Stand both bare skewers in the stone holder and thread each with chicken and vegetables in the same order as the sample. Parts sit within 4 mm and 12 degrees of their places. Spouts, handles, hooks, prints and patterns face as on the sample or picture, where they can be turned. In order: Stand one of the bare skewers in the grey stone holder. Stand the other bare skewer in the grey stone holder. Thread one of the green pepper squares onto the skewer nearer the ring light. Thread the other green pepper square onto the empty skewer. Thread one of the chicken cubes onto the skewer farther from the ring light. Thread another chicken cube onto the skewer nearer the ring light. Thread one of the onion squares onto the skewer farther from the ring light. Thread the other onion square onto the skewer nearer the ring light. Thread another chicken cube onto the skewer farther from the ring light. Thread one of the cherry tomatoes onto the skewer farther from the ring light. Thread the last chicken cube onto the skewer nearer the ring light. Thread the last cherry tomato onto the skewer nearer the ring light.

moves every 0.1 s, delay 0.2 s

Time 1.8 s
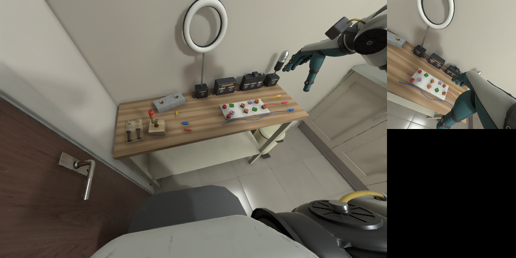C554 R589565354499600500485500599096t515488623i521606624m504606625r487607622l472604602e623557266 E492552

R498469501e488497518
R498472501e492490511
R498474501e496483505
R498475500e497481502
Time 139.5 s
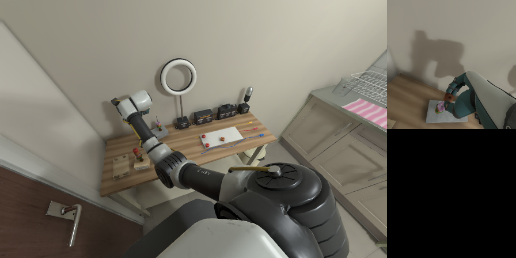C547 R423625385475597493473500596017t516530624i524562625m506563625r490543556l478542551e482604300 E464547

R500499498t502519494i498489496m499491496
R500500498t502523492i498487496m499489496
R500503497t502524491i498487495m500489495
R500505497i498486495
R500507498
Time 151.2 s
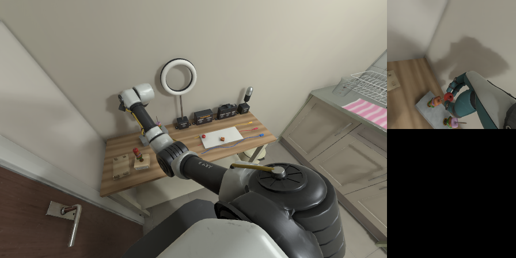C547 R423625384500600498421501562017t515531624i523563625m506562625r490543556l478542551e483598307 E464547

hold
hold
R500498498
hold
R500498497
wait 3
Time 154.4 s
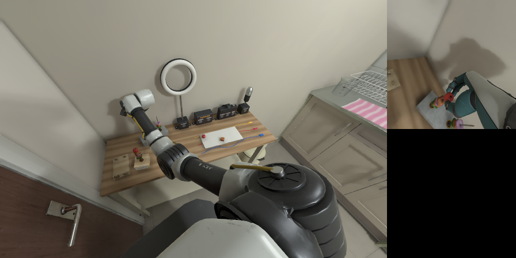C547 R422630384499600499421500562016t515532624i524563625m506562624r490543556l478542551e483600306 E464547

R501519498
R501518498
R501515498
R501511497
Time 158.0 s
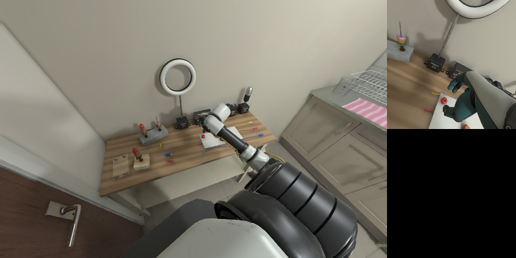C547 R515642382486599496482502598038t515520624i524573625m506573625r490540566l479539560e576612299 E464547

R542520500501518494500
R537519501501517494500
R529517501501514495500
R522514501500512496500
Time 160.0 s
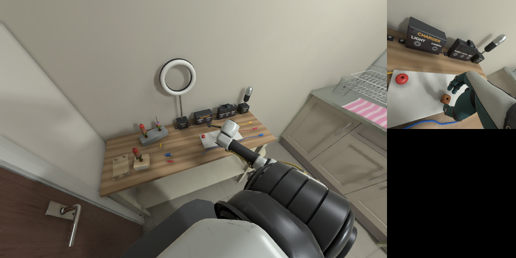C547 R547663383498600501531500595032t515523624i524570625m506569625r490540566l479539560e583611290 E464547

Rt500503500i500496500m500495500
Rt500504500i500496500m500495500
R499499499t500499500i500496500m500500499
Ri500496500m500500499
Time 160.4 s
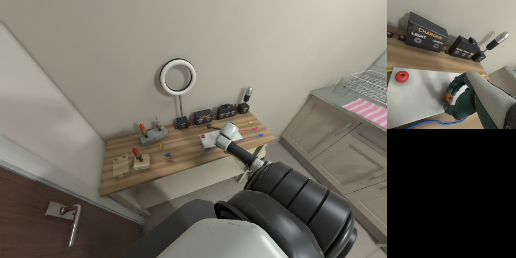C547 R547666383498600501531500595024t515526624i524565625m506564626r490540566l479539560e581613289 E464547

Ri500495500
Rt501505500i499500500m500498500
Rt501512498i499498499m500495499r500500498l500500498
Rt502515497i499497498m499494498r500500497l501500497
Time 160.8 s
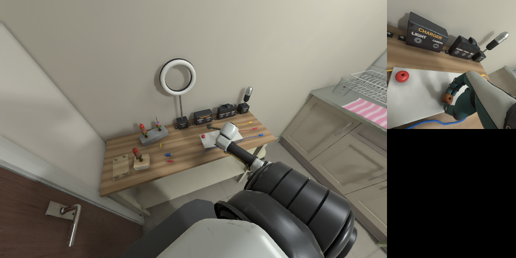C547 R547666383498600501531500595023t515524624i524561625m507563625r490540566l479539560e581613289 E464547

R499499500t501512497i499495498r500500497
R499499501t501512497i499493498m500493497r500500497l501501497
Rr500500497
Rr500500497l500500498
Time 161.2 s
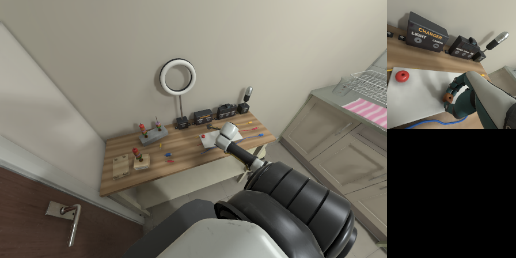C547 R547666383498600501531500595019t515528624i523562625m506562625r490540563l479539557e581613289 E464547

Rm499494498r500500497l500500498
hold
Rt500512497r500501497l500501498
R498496499
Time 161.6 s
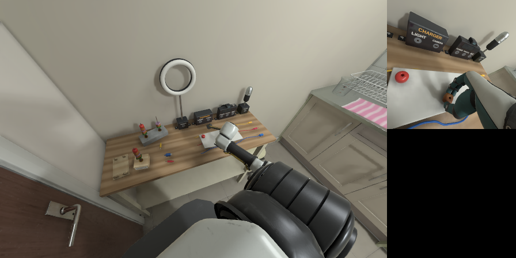C547 R546666384498600501531500595018t515528624i524561625m507562625r490540560l479540554e581613289 E464547

R497493500
R494489500r499501499l500501499
R488486501500499500500
R480482502500497500500
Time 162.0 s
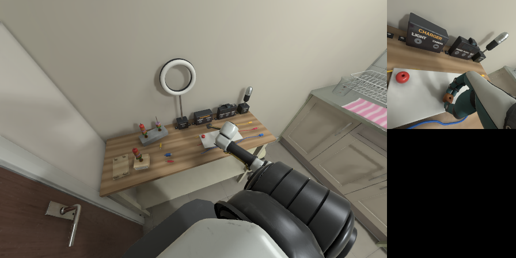C547 R546666383498600501531500595018t514528624i524561625m506562625r490541557l479541552e581613289 E464547

R472479503500496500500r500501499
R463477504501496501500
R456476504501495501500
R450477504501495500500
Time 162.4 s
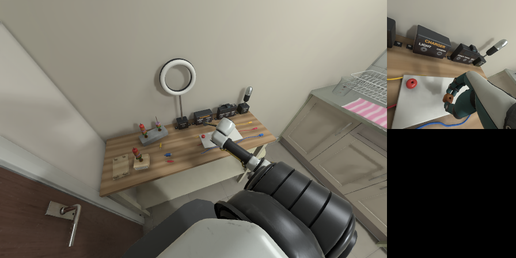C547 R541660384498600501529500596018t514528624i524561625m506562625r490541557l478541552e577615291 E464547

R446478505500495500500
R444479505500494500500
R444478505501494501500
R445479505501494501500
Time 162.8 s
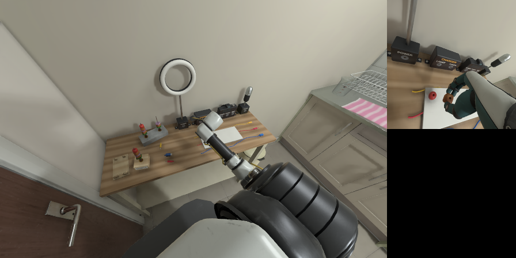C547 R520650386497600502521499598018t514528624i524561625m506562625r490542556l478541551e556624294 E464547

R446478505500494500500
R446477504500494500500
R445476503500494500500
R445476502501494500500
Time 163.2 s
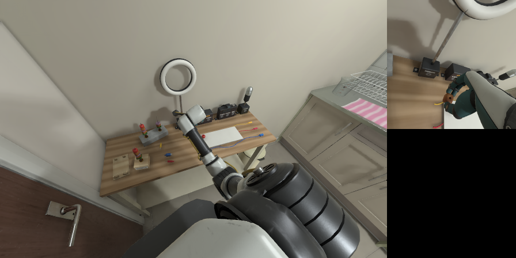C547 R501643388496600502514499599018t514528624i524561625m506562625r490542556l478541551e530626297 E464547

R447475501501494500500
R447475500500494500500
R448475501500494500500
R448478505500494500500
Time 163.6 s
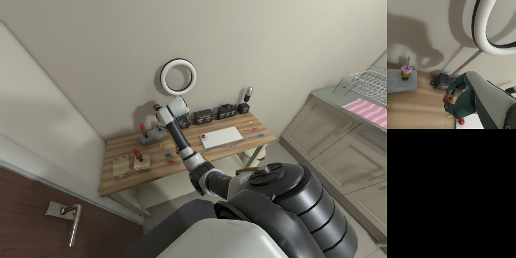C547 R476633390496600502504498600018t514528624i524561625m506562625r490542556l478541551e508620300 E464547

R451483508500494500500
R457488511500494500500
R464493513500495500500m500493497r500501499
R473497513500496500500t501514496i499493498m500492497
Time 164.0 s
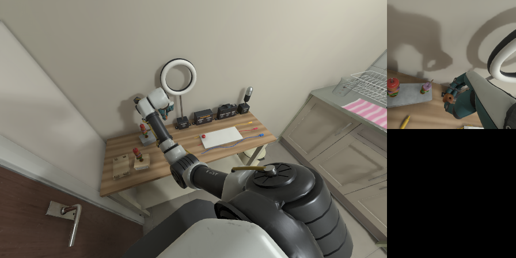C547 R455624392497600501496499600018t514528624i524561625m506562625r490542556l478541551e492610303 E464547

R479500511500496500500t501516496i499492498
R487502508t502517495m500491496
R494503505500498500500t501511497i499495498m500494497l500500499
R498501502
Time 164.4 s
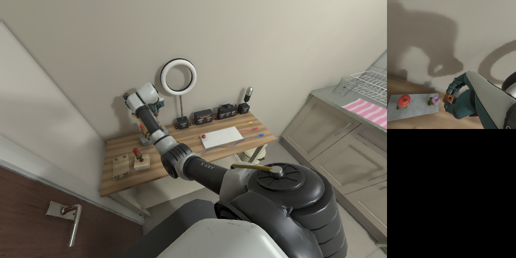C547 R443623397498600500489500599018t514528624i524561625m506562625r490543556l478541551e486601308 E464547

Rm499494498
Rt501512497
hold
hold
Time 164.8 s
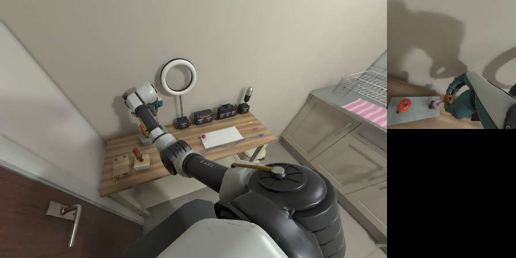C547 R441625399498600500487500599018t514528624i523561625m506561625r490543555l478541550e485599309 E464547

hold
hold
R500498498
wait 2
Rt502516495i499493498m500491496
R501499499t502518495i499492498
R501502499i499491498m500490496
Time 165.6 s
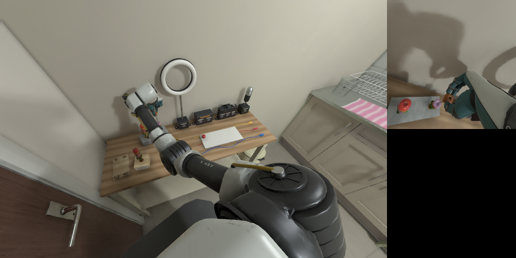C547 R441625399498600500487500599018t514528624i523561625m506562625r490543555l478541550e486599309 E464547

R501505499
R500507499
R500507499
R500506498
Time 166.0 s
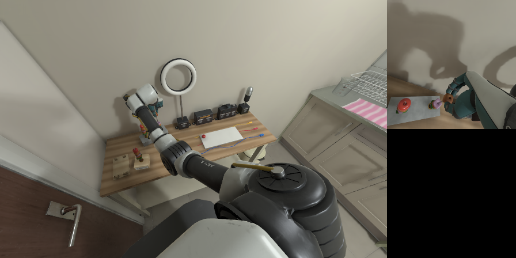C547 R442626399498600500487500599017t514528624i524560626m506561625r490543555l478541550e486600309 E464547

R500505498500501499500t502519495i498491497
Rt502522493i498490496m499489495
Rt503524492i498489496m499488495
Rt503525491i498488495m499487494
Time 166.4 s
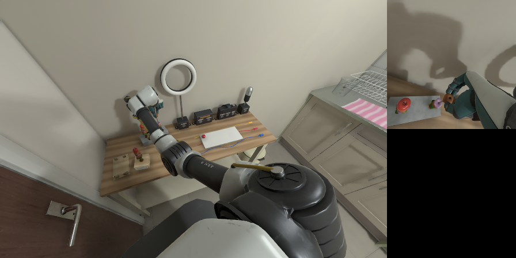C547 R442628400498600500488499599017t514528624i524560626m506561625r490543555l478541550e486600309 E464547

hold
hold
hold
R500504497
R500505497
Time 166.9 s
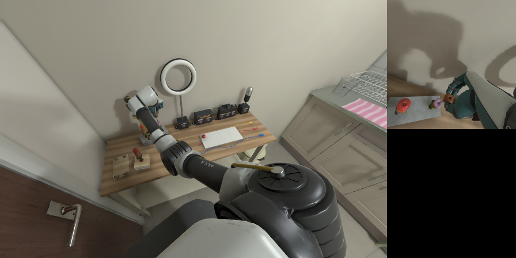C547 R442628400498600500488499599016t514529624i524560625m506561625r490543555l478541550e486600309 E464547

R500509497
R500513497
R500517497
R500520497
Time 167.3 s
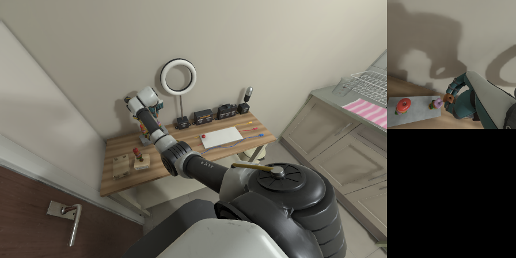C547 R442629400498600501488499599016t514529624i524560625m506561625r490543555l478541550e486600309 E464547

R500521497
R500521497
R500521498
R501521497
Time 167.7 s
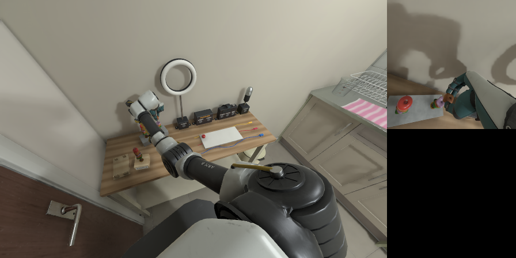C547 R441634400498600501488499599016t514529624i524560625m506560624r490543555l478541550e487602308 E464547

R501521497
R500521497
R500518497
R500516497
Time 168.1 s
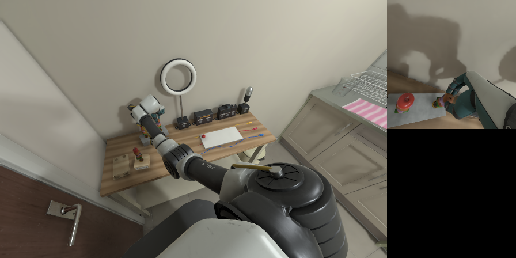C547 R442640400498600501488499599016t514529624i524560625m506560624r490543555l478541550e487603308 E464547

R501514497
R501515497i498489496m500489495
hold
hold
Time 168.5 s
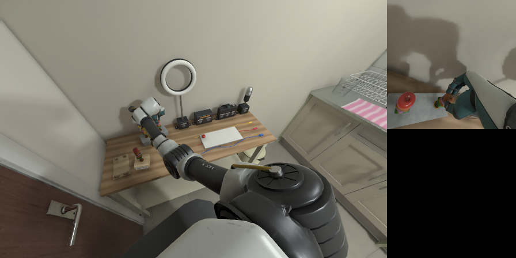C547 R441642401497600502488498599016t514529624i524560625m506560624r490543555l478541550e487603308 E464547

R501516497
R501517496
hold
hold
R501513496
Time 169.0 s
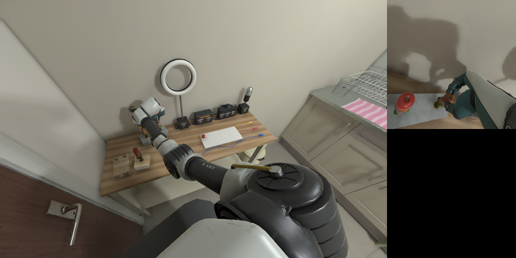C547 R441642401497600502488498599016t514529624i524559625m507560624r490543555l478541550e488603309 E464547

R501509496
R500505497
R500503497t502519494i498492497m499492497
R500501497t501507498i499497499m500497499
R500500497t500499500i500501500m500501500
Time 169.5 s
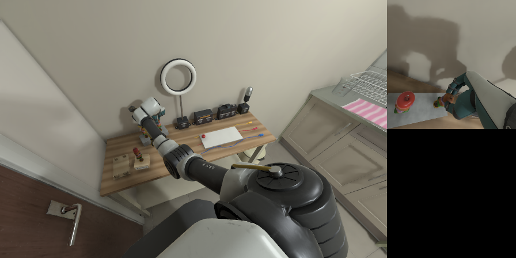C547 R442642400498600501488499599016t514529624i524559625m507560624r490543555l478541550e488603308 E464547

R500499497t500497500i501503500m500503500
R500497497t500496500i500505500m500505500
R501495498t500492500i500512500m500511500r500498504l501498502
R503492498m500510501r500499504l501498505
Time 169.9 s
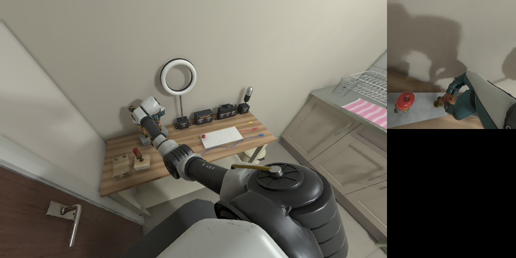C547 R442642400498600500488500599019t514527624i524561625m506561624r490543555l478541550e488603307 E464547

R509491499t501497501i500507501m500506501r500498507l500499504
R515491499r500499504l500499506
R524494498
R533497497t500501500r500500502l501500504
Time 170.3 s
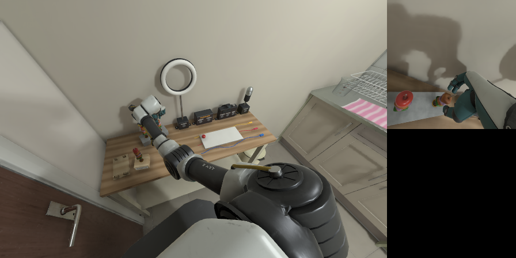C547 R443640399498600500488500599038t514519624i524572625m506572625r490541559l479539554e489604307 E464547

R541502495r500500502
R547507494500501500500r500500502
R552513492r500500502
R554515491
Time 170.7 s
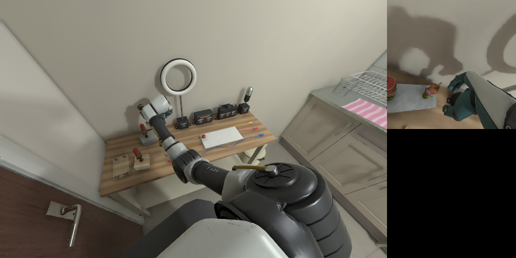C547 R456639399498600500488500599038t515520625i524573626m506573625r490540564l479539559e496611306 E464547

R555516491
R555516490500501500500
R555516489
R554515489
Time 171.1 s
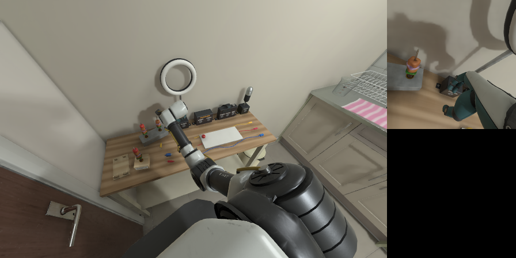C547 R475645396498600500489500599038t515520625i524573626m506573625r490540566l479539560e514621302 E464547

R552513490
R549512490
R542510491
R533508492
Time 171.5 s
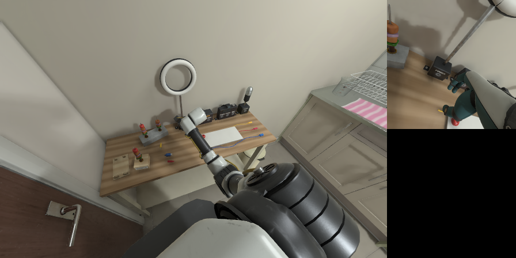C547 R500653392498600500490500600038t515520625i524573626m506573625r490540566l479539560e537626298 E464547

R522505494
R514503496
R506500498
R501499499500500499500
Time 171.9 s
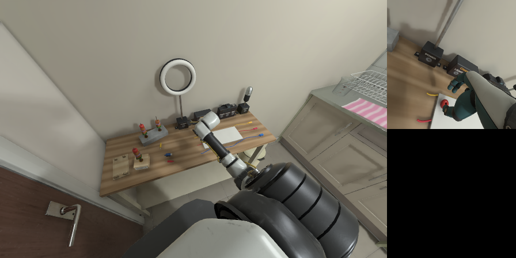C547 R514657390498600500490500600038t515520625i524573626m506573625r490540566l479539560e555624295 E464547

hold
hold
hold
hold
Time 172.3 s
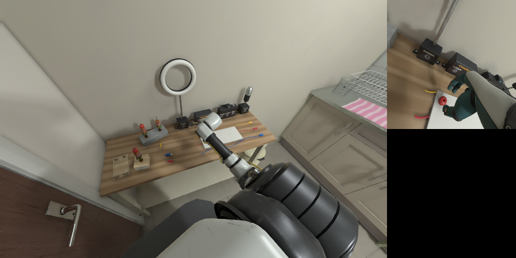C547 R516657389498600500490500600038t515520625i524573626m506573625r490540566l479539560e557624295 E464547

hold
R500499500
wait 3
R499501499
R499504500
R500509500
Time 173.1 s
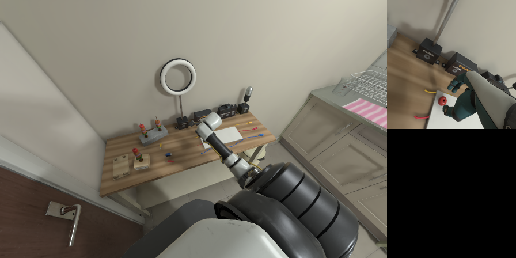C547 R516657389498600500490500600038t515520625i524573626m506573625r490540566l479539560e557624295 E464547

R500512500500501500500t500506500i500494500m500495500
R500514499
R499514499t500506500i500494500m500495500
R500511499t500505500i500494500m500495500
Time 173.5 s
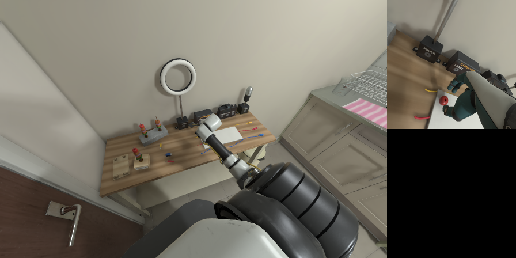C547 R516661390499600500490500600035t515522625i524572626m506572625r490540566l479539560e556624294 E464547

R500507499t500505500i500494500m500495500
Rt500505500i500494500m500495500
Rt500500499i500499499m500495500
Rt500504499i499496499m500499500
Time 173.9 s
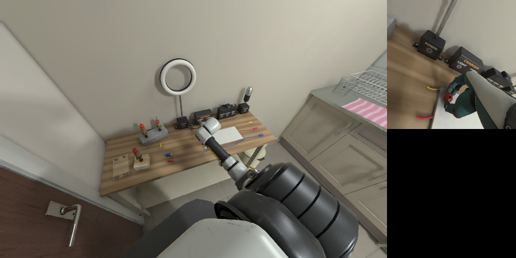C547 R516666390498600500491500600021t515528625i524564626m506565625r490540566l479539560e554625293 E464547

Rt501511497i499494498m500497498r500500499l500500498
Rt501516496i499492498m500496498r500500497
Ri499493498l501500497
R499499499t502513496r500500497
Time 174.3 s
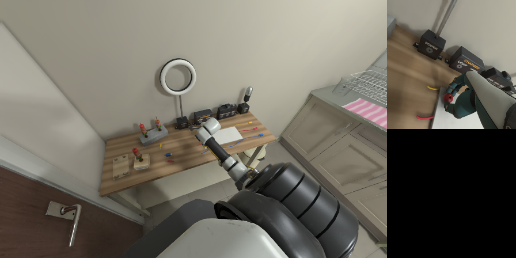C547 R516666390498600500491500600019t515529625i524563626m506563625r490540565l479539559e554625293 E464547

R499497499m499495498r500500497l501501497
R499494499t502512497i499492498r500500497
R496489500
R490484501r500500497l500500498
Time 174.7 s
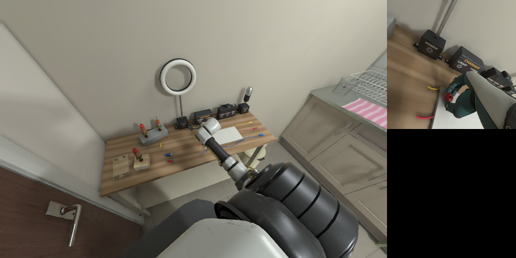C547 R516666390498600500491500600017t514530624i524563626m506563625r490540562l479540556e554625293 E464547

R482478501
R474473501500501500500
R464470502r499501498l500501498
R456470502501501500500
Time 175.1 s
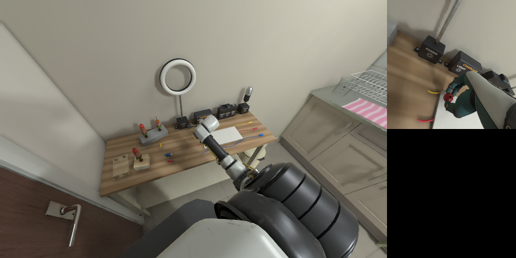C547 R512661390498600500491500600017t514530624i525562626m506562625r491540558l479540553e551625295 E464547

R451470502501502500500
R449470502500502500500r500502499l500501499
R448469503500502500500
R449469503
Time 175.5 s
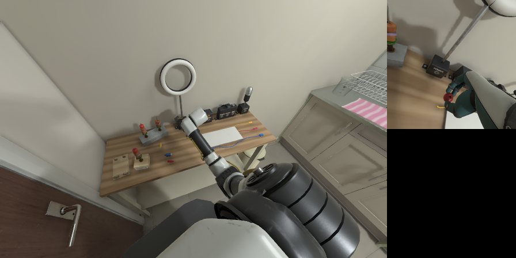C547 R496649391498600501493499600017t514530624i525562626m506562625r490541557l479541551e533626298 E464547

R449468501500501500500
R449468500500501500500
R450469499500502500500
R450469500
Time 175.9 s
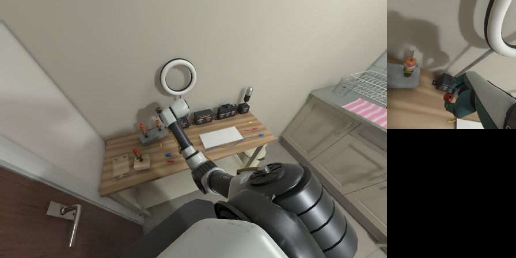C547 R476637392498600501495499600017t514530624i525562626m506562625r490543556l478542551e510620301 E464547

R453474503501501500500
R456481507501501500500
R463489510500501500500
R470494512
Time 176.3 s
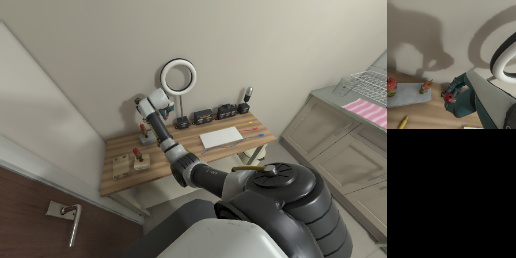C547 R456626393499600501497499600017t514530624i525562626m506562625r490543556l478542551e492609304 E464547

R480499510500501500500t503513496i498491497
R489502507t503515496i498490497m500495498
R495502503
R498499501
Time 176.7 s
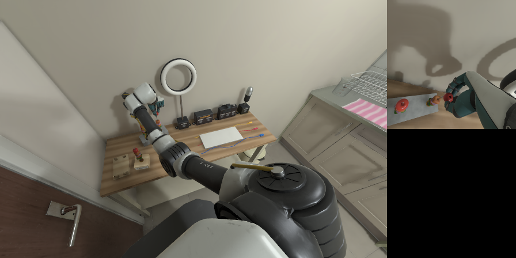C547 R443624398499600500498500600017t515530624i525562626m506562625r490543556l478542551e485599308 E464547

hold
hold
Rt503516495i497489496m500494497
hold
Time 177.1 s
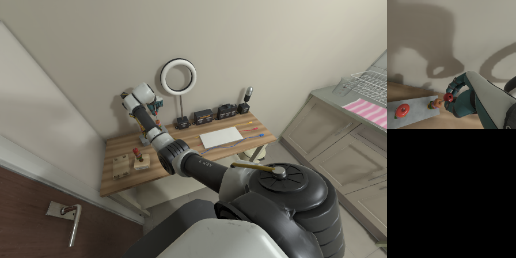C547 R442624399499600500499500600017t515530624i525562626m506562625r490543556l478542551e484598309 E464547

Rm500494498
Rt502517495
R500498497m500495498
hold
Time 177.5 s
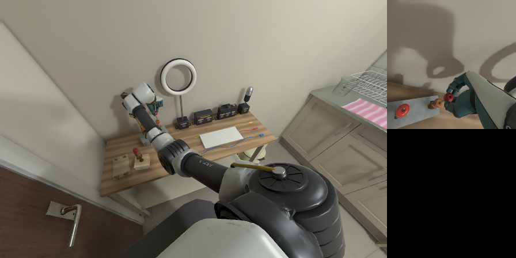C547 R442624399499600501499499600017t515530624i523562626m506561624r490543556l478542551e484598309 E464547

hold
hold
R500499499t502519494i498488496m500494498
R500500499t503521493i498487496m500493497
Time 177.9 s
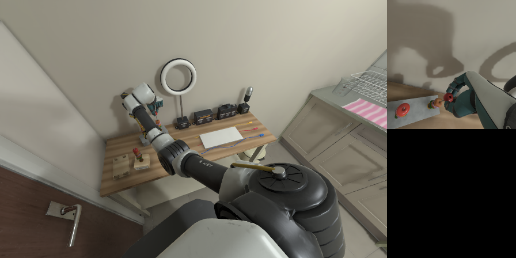C547 R442624399499600500499499600017t515530624i523562626m506561624r490543556l478542551e484598308 E464547

R501503498
R501505498
R501507498t503521493
R500507499
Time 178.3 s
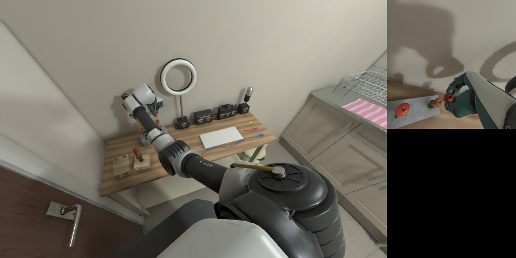C547 R442625399499600500499500600016t515531624i523562626m506562624r490543556l478542551e484598308 E464547

R500506499
R500504498
R500504498
hold
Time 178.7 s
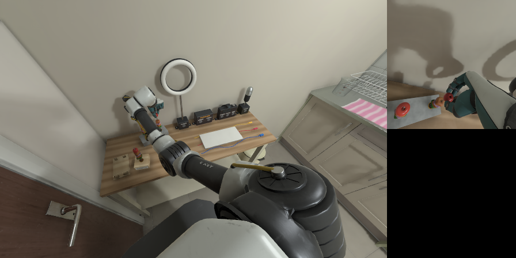C547 R442628399499600501499499600016t515531624i523562626m506561624r490543556l478542551e485599308 E464547

hold
hold
R500504497
R500507497
R501511497
